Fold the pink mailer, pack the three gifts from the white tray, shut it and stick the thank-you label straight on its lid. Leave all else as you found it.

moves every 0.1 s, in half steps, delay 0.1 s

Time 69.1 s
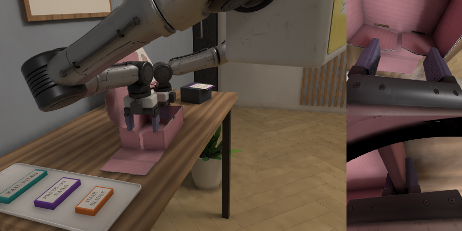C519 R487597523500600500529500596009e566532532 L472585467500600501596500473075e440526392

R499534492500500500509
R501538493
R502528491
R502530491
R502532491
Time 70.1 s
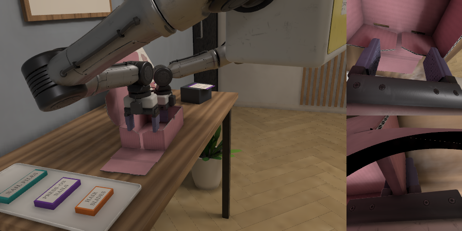C519 R487600524499600501529499596010e566533531 L472585466500600500596500473075e440526392

L501502498
hold
R501506498500500500490
R503512497498500499500 L501508498
R503522497 L500512497500500500518
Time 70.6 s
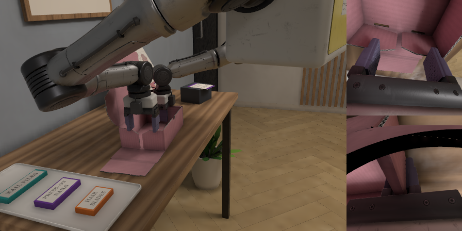C519 R486599523499600501529499596010e566533531 L472585466500600500596500473076e440526392

R503520497 L498496490
R503516497 L495474481499494502500
R503514497 L487462460498474506500
L478468442495450509500
L472488424493430512500
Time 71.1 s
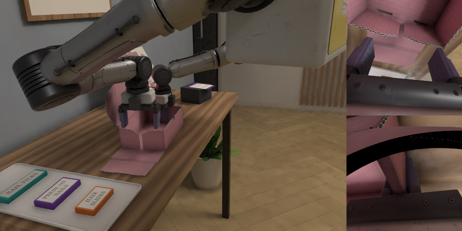C519 R486599523499600501529500596009e566533531 L470580461498600499599502486094e438525388

L472500419490420515500
L470506417492416516500
L470506417492414516500e497506438
L470506415490414515500e499504439
L471506416490416515500e501504436
